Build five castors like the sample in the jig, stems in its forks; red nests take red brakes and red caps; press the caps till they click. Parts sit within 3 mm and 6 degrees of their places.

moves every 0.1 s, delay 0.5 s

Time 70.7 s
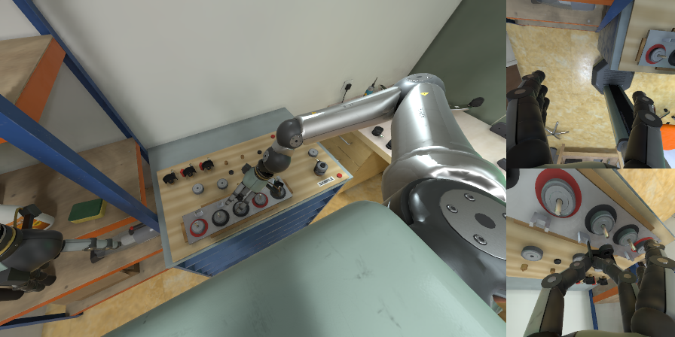C554 R494644327458590508456488411000t500494644i523580644m500507646r477579645e593555340 L400611265501600500590500543126t500576645i523426647m500426647r477426647e363525204

R500509500499499506500
R502511500500500505500
R502510500500500504500
R501507500
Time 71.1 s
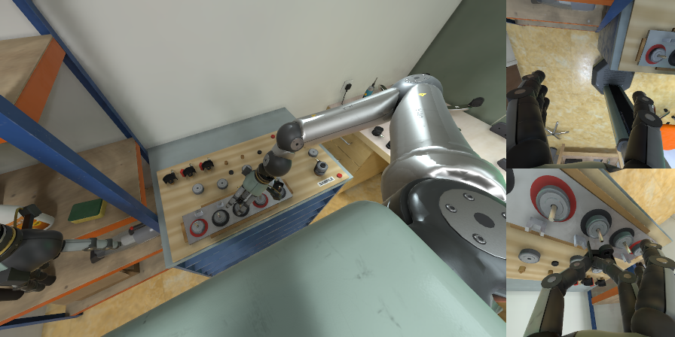C554 R494644326458590508456487411000t500494644i523578645m500507646r477578645e593555339 L400611265501600500590500543126t500576645i523426647m500426647r477426647e363525204

R501506499
R500506499
R500506499
hold
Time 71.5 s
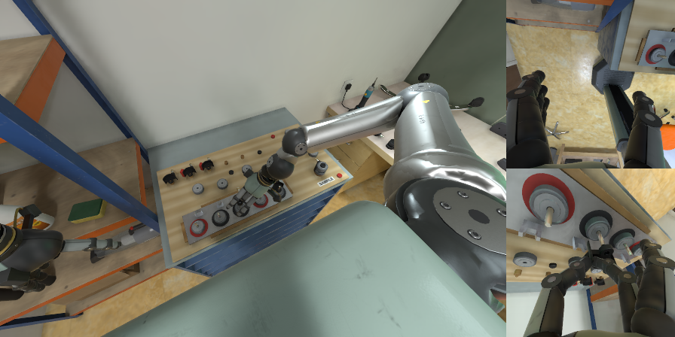C554 R493649326452587507458484411000t500494644i523578645m500507646r477578645e598559336 L399611265501600500590500543126t500576645i523426647m500426647r477426647e363525204

hold
R501499499
hold
R501500499t500518490m500471482
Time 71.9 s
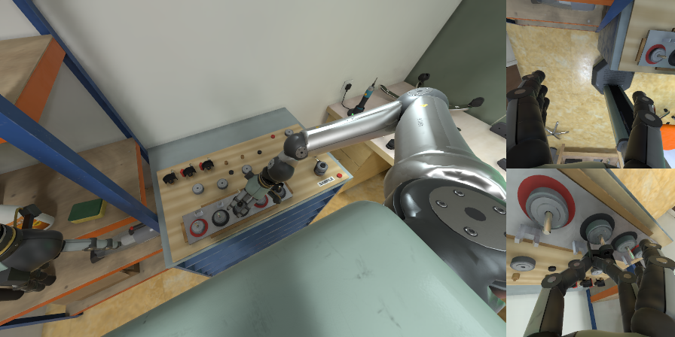C554 R493652326451587507458483411000t500494644i523578645m500507646r477578645e598561336 L400611265501600500590500543126t500576645i523426647m500426647r477426647e363525204

R501505499t500506497m500489495
R501509499t500499500m500500501
R500509499m500501500
R500507500
R501504500t500500499m500500499
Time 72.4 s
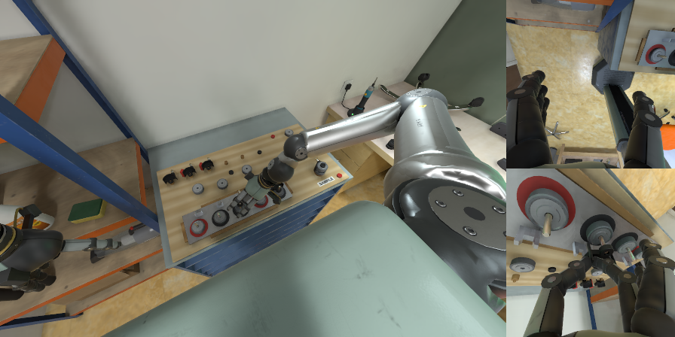C554 R494652326451587507458483411000t500494644i523578645m500507646r477578645e598561336 L400611265501600500590500543126t500576645i523426647m500426647r477426647e363525204

R501500500t500497499m500502499e499498501
R501495500t500492500i500508496m500506499r500508496e499495501
R500491500t500488500i500514492m500511499r500516491e499495501
R497489504t500490501i500514492m500508501r500517490e497494503
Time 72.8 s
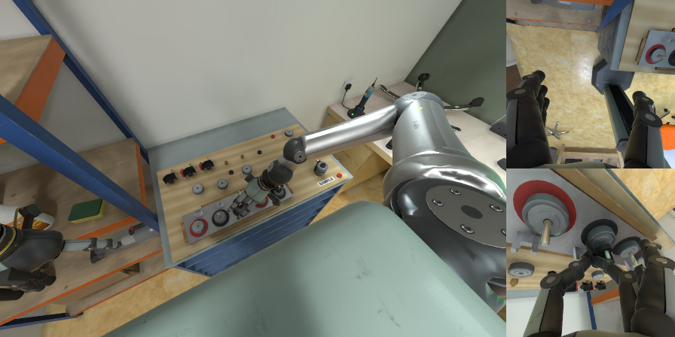C554 R494656326451587507458483411000t500492644i523578645m500510647r477578645e598563336 L400611265501600500590500543126t500576645i523426647m500426647r477426647e363525204

R492488510i500513491m500504501r500515490
R485490518501500499500i500512492r500510492
R478493526501500498500i500509493r500506495
R473496533500500498500i500506495r500504497
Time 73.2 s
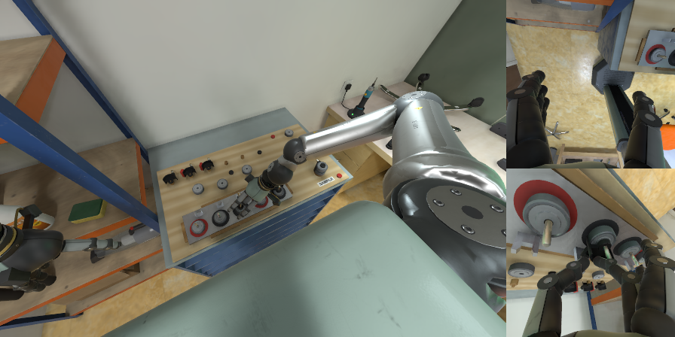C554 R494655327451587507458483411011t500486644i523584642m500515646r477585641e598562336 L400611265501600500590500543126t500576645i523426647m500426647r477426647e363525204

R470497536500500498500i500503497e465495515
R469498537500500498500r500501499e463495514
R469498538e463495512
R469500538500500498500
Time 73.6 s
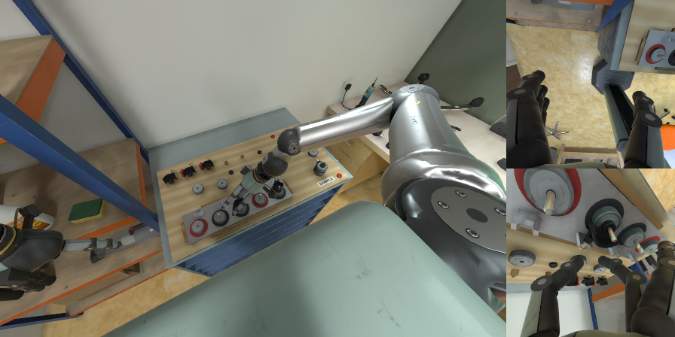C554 R487651335452588507458484411022t500480645i523599632m500519647r477600631e591560340 L399611265500600500590500543126t500576645i523426647m500426647r477426647e363525204

R469500537 L501499499
R469500537501500499500
R470502537501500499500
R473502533501500499500
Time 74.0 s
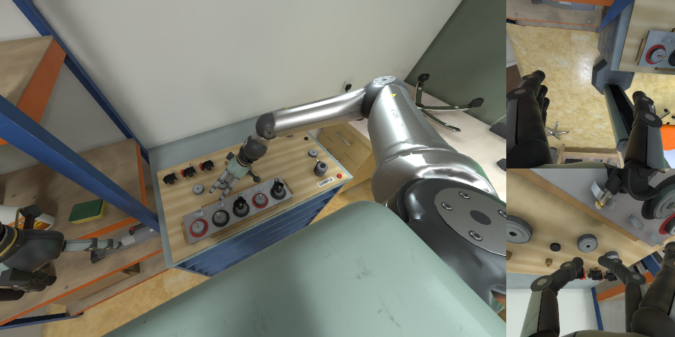C554 R473650351455589507458485411022t500480645i523602629m500519647r477602630e576558346 L400611265500600500590500543126t500576645i523426647m500426647r477426647e363525204

R478502527501500499500
R485502519
R492501511
R497500505
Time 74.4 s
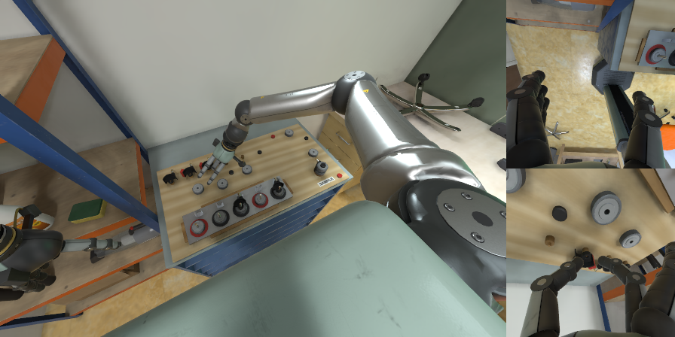C554 R460651368457590507458486410022t500480645i523602629m500519647r477602629e559558349 L400611265501600500590500543126t500576645i523426647m500426647r477426647e364525203

hold
R502499499500500500500
hold
R501501500t500501500m500498500
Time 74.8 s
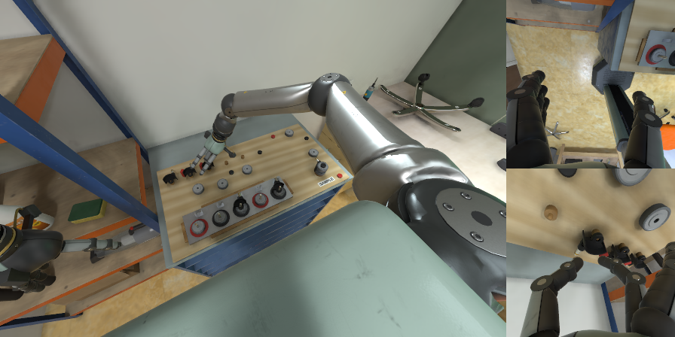C554 R452652378458590507458487410022t500480645i523602629m500519647r477602629e549559348 L400611265501600500590500543126t500576645i523426647m500426647r477426647e364525203

R501508500499501500500t500505500m500495500
R502515499499501499500m500495500e493506498
R503517499m500495500e491507499
R502516500t500505500m500495500
R502512499m500495500
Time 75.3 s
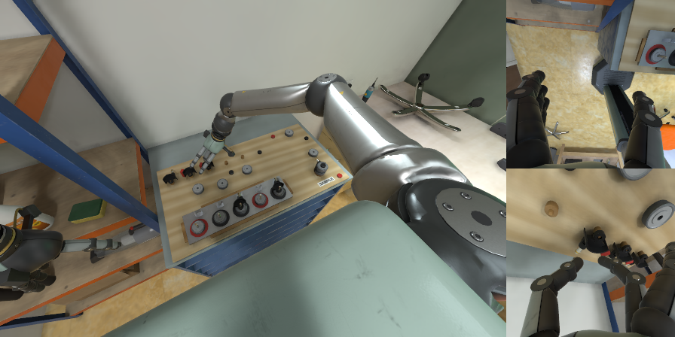C554 R452652378458590507458487410022t500480645i523602629m500519647r477602629e548559348 L400611265501600500590500543126t500576645i523426647m500426647r477426647e364525203

R501507499t500504500m500495500
R501502499500500500500t500505500m500495500
R501500499m500495500
Rt500505500m500496500
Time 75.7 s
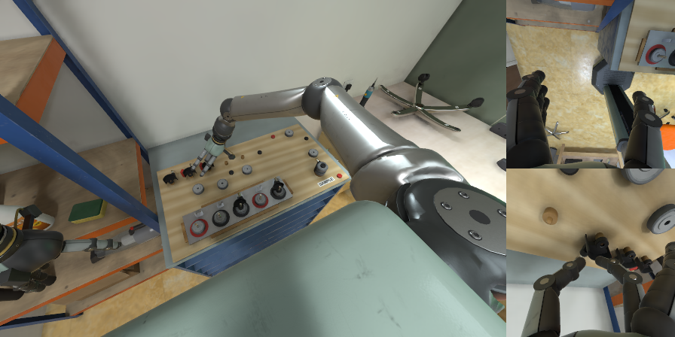C554 R452659378459591507457487411012t500484645i523602629m500513647r477602629e546563348 L400611265501600500590500543126t500576645i523426647m500426647r477426647e364525203

Rt500504498m500493496
Rt500513493i500498502m500478487r500495504
Rt500522487i500495504m500466477r500494505
R501494499t500524485i500494505m500464474r500494505
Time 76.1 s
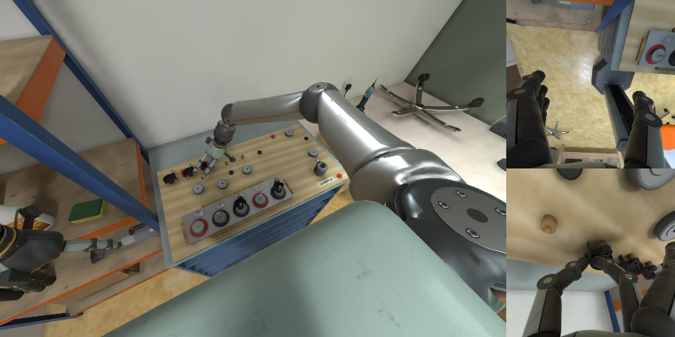C554 R452662378459591506457487411001t500489645i523602629m500508647r477602629e545564348 L400611265501600500590500543126t500576645i523426647m500426647r477426647e364525203

R502488499i500494505r500494505
R508481495i500494505r500494505
R516477489t500522487i500493505r500493505
R528477482i500493504r500493504
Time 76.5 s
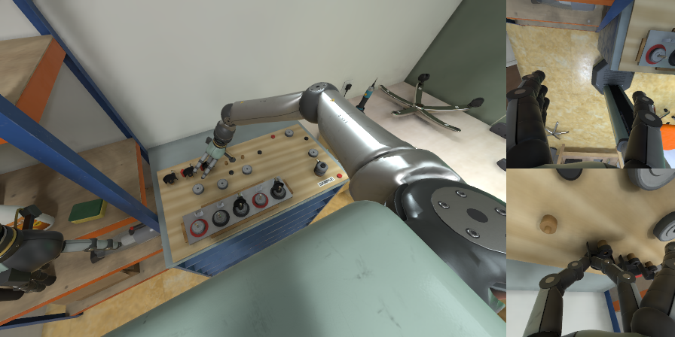C554 R452662378459591506457487411000t500492644i523599632m500505646r477598633e545564348 L400611265501600500590500543126t500576645i523426647m500426647r477426647e364525203

R538479475i500493504r500494504
R543483471i500493504r500493504e546489497
R545487470500500501500i500493504r500493504e548491493
R545490469i500494503r500496502e547493490
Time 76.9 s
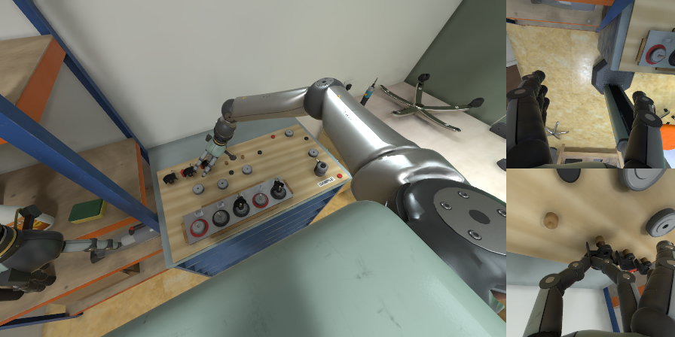C554 R455655376459591507456487411000t500492643i523593637m500505646r477592638e551560348 L400611265501600500590499543126t500576645i523426647m500426647r477426647e364525203

R545492469i500494503r500497501
R546494468500500500500
R545494469i500497502r500497501
R546496468
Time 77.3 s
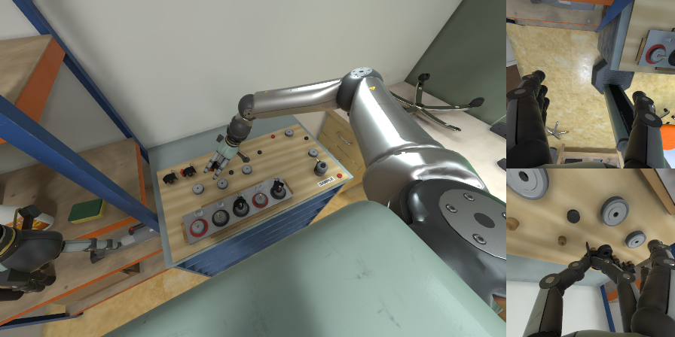C554 R473648364459591507456487411000t500492643i523584642m500505646r477584643e572555347 L400611265501600500590499543126t500576645i523426647m500426647r477426647e363525203

R545497469
R541499471500500500500
R536500475
R525500482
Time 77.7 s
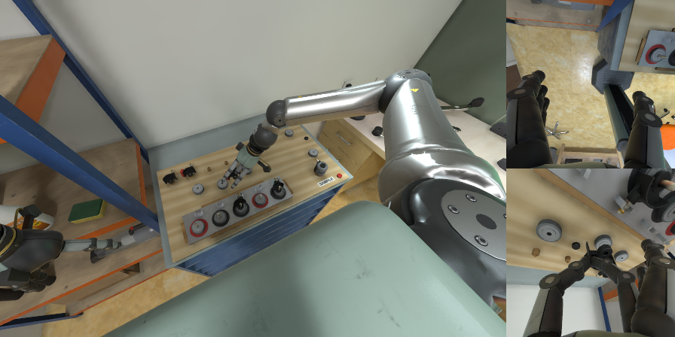C554 R492644351458590508456487411000t500492643i523579644m500505646r477580644e593554339 L400611265501600500590500543126t500576645i523426647m500426647r477426647e363525203

R515501489
R507501494
hold
hold
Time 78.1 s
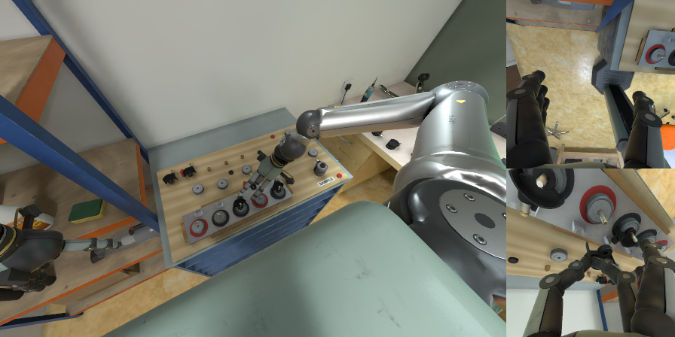C554 R511644337458590508456487411000t500492643i523578645m500505646r477579644e610554327 L399611265501600500590500543126t500576645i523426647m500426647r477426647e363525204

hold
R500504499499501502500
R500509500498502504500
R501511500498502504500
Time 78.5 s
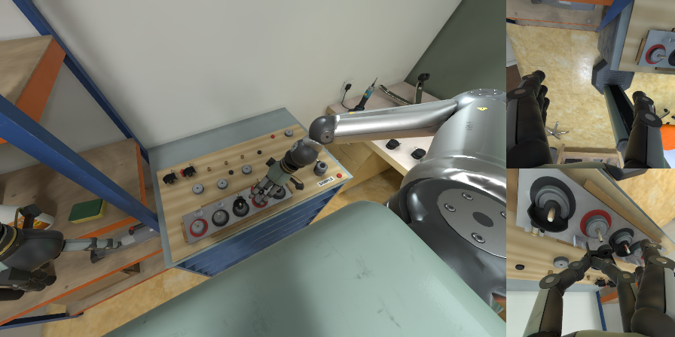C554 R514644335458590508456487411000t500492643i523578645m500505646r477579644e615554323 L399611265501600500590500543126t500576645i523426647m500426647r477426647e363525204

R502509500499501503500
R501507500
R500506499e498499503
R500506499
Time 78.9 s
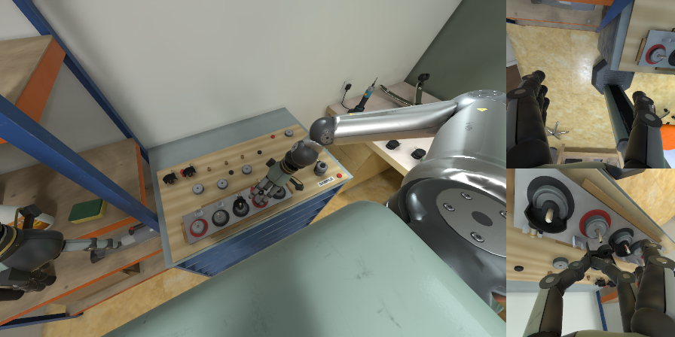C554 R514646335456589507455484412000t500492643i523578645m500505646r477579644e615555322 L399611265501600500590500543126t500576645i523426647m500426647r477426647e363525204

R500505500
R500503499
hold
hold
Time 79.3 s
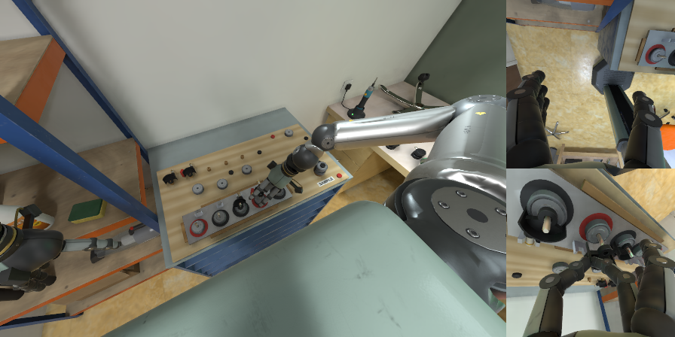C554 R514650335453588506455482412000t500492643i523578645m500505646r477579644e616556322 L399611265501600500590500543126t500576645i523426647m500426647r477426647e363525204

R501499499
R501500499t500517491m500471482r500499501
R500504499t500506497m500489495r500499500
R500509499t500499500m500500501r500500499
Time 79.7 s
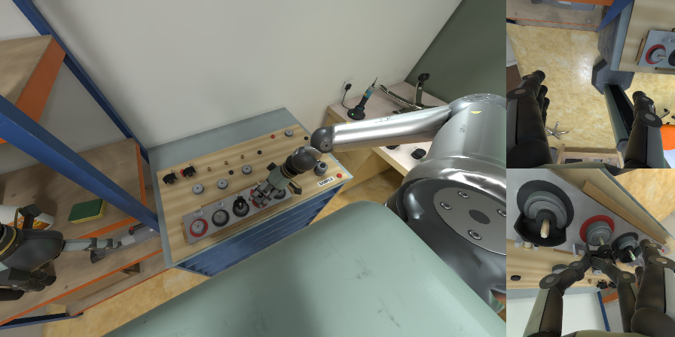C554 R514652336453588506455483412000t500492643i523578645m500505646r477579644e615556322 L399611265501600500590500543126t500576645i523426647m500426647r477426647e363525204

R500509499m500501500r500501500
R501507499r500501500
R501504500t500500499m500500499
R501500500t500497500m500502499
R501494500t500492500i500508496m500508499r500508496
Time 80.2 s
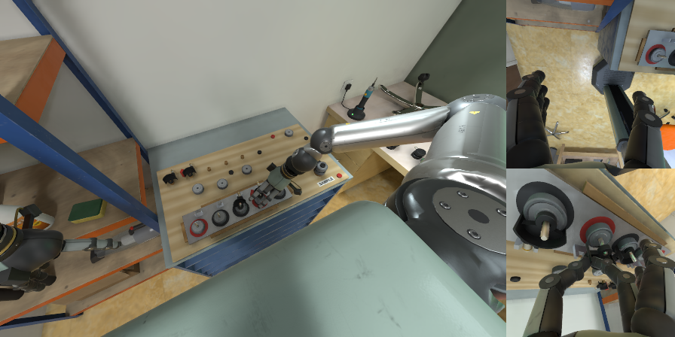C554 R514654336454588506455483412000t500491644i523578645m500506647r477578645e615557323 L399611265501600500590500543126t500576645i523426647m500426647r477426647e363525204

R499490500t500489501i500514492m500512499r500514492
R492488502i500514492m500509500r500514492
R483488506t500495501i500513491m500505501r500513491
R471491511i500512491m500501501r500511492
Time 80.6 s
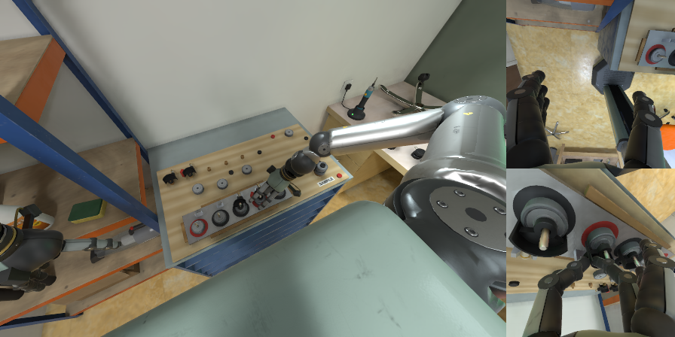C554 R514656336453588506455483412002t500490644i523578645m500509647r477579645e614558323 L399611265501600500590500543126t500576645i523426647m500426647r477426647e363525204

R460494515500500499500i500509493
R453496518501499499500i500506495r500505496e451499534
R450497519501499499500e448497532
R450498519501500499500
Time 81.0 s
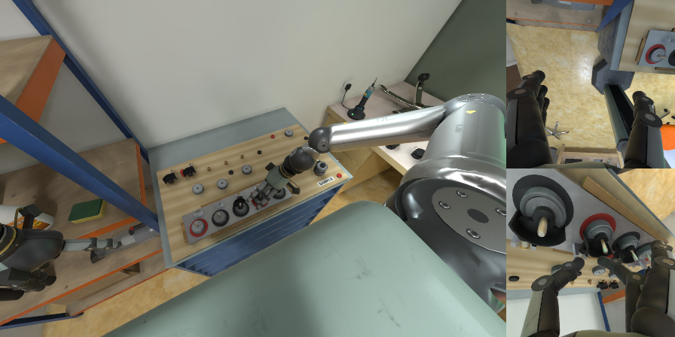C554 R510652338453588506455482412021t500480644i523593637m500519646r477594636e612557326 L399611265500600500590500543126t500576645i523426647m500426647r477426647e363525204

R450498518501500499500
R449498518501499499500
R449500519
R449500519501499499500
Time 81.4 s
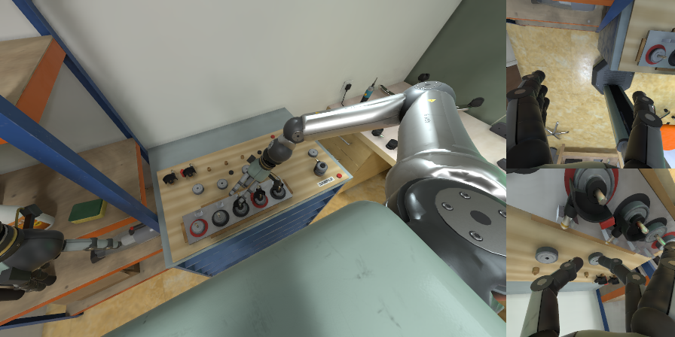C554 R488650346455589506456484412022t500480645i523602630m500519647r477602630e593557339 L399611265500600500590500543126t500576645i523426647m500426647r477426647e363525204

R449501519e445501506
R450501519501500499500e445501502
R450501519e445503498
R455502517e449503495
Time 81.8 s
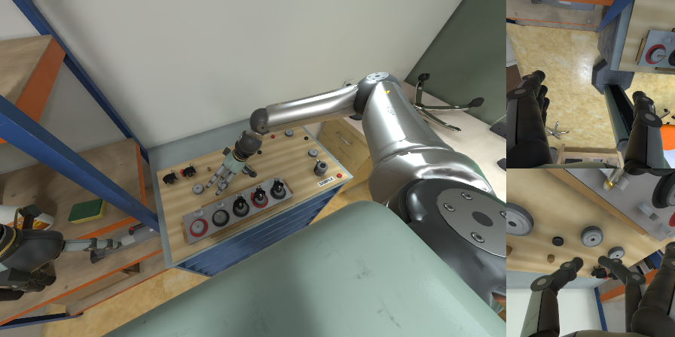C554 R468650354456590507456485411022t500479645i523602629m500519647r477602629e570558347 L400611265500600500590500543126t500576645i523426647m500426647r477426647e363525204

R461501515501499500500
R473501511
R484500506
R494500503
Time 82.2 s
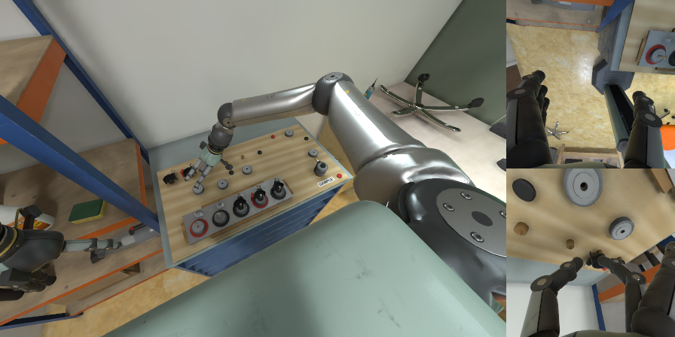C554 R445652363458590507457486411022t500479645i523602629m500519647r477602629e545559348 L400612265500600500590500543126t500576645i523426647m500426647r477426647e364525204

hold
hold
hold
hold
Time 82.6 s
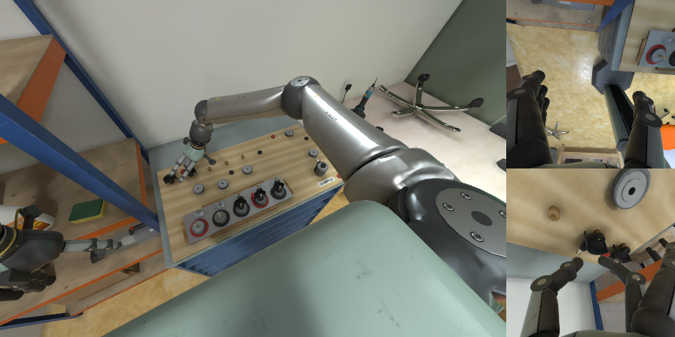C554 R432652368458590507457487410022t500479645i523602629m500519647r477602629e531560346 L400611265501600500590500543126t500576645i523426647m500426647r477426647e364525203

hold
R502499500
R503499500
hold
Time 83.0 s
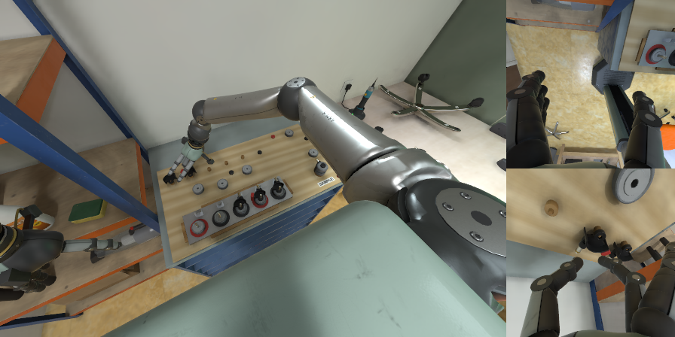C554 R431652369458590507457487410022t500479645i523602629m500519647r477602629e530560345 L400611265501600500590500543126t500576645i523426647m500426647r477426647e364525204

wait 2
R501507499500501499500t500503500m500496500
R501516499499501499500t500505500m500495500
R502519499m500495500
R502516499t500505500m500495500
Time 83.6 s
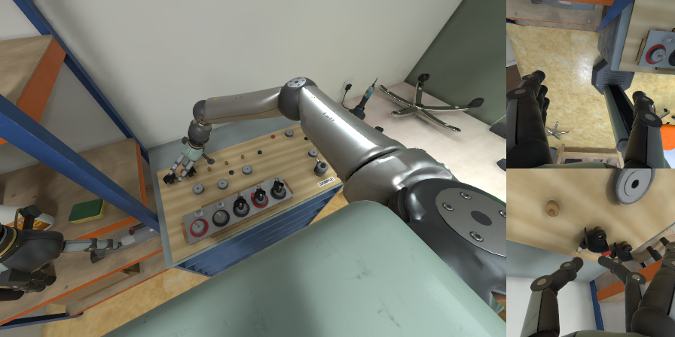C554 R432652369458590507457487410022t500479645i523602629m500519647r477602629e531560346 L400611265501600500590500543126t500576645i523426647m500426647r477426647e364525203

R502512498t500505500m500495500
R501506499500501500500t500505500m500495500
R502502500t500505500m500494500
Rt500505500m500494500
